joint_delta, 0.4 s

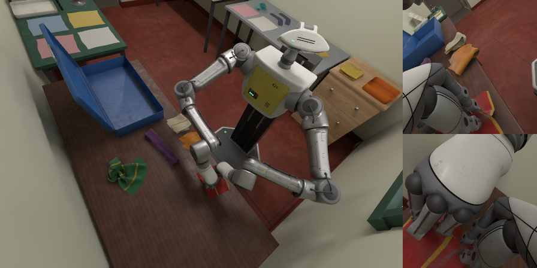R joints 70 21 -69 89 76 -54 -7, 618 146 850, 0 1 -100, 11 99 1, 0, tips 17 39 134, 26 53 135, 6 53 135, -11 47 60. L joints 47 58 -50 118 95 -64 -37, 534 155 850, 0 -1 -100, 11 99 -1, 0, tips 16 -37 135, 26 -52 135, 7 -54 136, -11 -47 60. Torso joints 678. Base. Camera 937 251 1776, -44 -32 -84, -74 66 14

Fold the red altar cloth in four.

R515507512512511484509500t501514496i497492497m500494497r500499500 L515509513511519487513500t502483495i497508497m499508496r500501500 B500500500
